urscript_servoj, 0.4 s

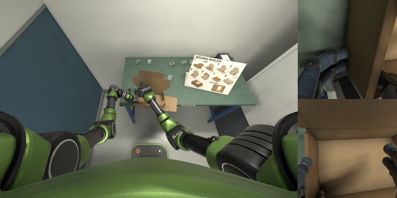R joints -32 13 82 9 -57 117, 589 40 100, 44 -24 -86, -17 -97 18, 118, tips 0 -69 145, 12 66 147, -12 66 147. L joints 7 16 60 59 -96 68, 528 129 21, -1 -37 -93, -17 -91 37, 6, tips 0 16 143, 12 -6 145, -12 -7 145. Torso joints 746. Base. Head 0 62. Camera 94 1 913, 47 0 -88, 0 -100 0
servoj([-0.5541, 0.2345, 1.4285, 0.1597, -1.0016, 2.0395]) # right
rq_move(17) # right
set_thumb([0.000, -0.069, 0.145]) # right
set_index([0.012, 0.066, 0.147]) # right
set_middle([-0.012, 0.066, 0.147]) # right
servoj([0.1197, 0.2852, 1.0484, 1.0306, -1.6715, 1.1822]) # left
rq_move(244) # left
set_thumb([0.000, 0.016, 0.143]) # left
set_index([0.012, -0.006, 0.145]) # left
set_middle([-0.012, -0.007, 0.145]) # left
set_torso([0.746])
set_base([0.000, 0.000, 0.0000])
set_head([0.0005, 1.0817])

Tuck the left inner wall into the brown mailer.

servoj([-0.5636, 0.2538, 1.3783, 0.1128, -1.0152, 2.0584]) # right
rq_move(47) # right
set_thumb([0.000, -0.058, 0.147]) # right
servoj([0.1283, 0.2988, 1.0216, 1.0326, -1.6750, 1.1691]) # left
rq_move(255) # left
set_thumb([0.000, -0.008, 0.130]) # left
set_index([0.012, 0.013, 0.135]) # left
set_middle([-0.012, 0.012, 0.136]) # left
set_torso([0.745])
set_base([0.000, 0.000, -0.0002])
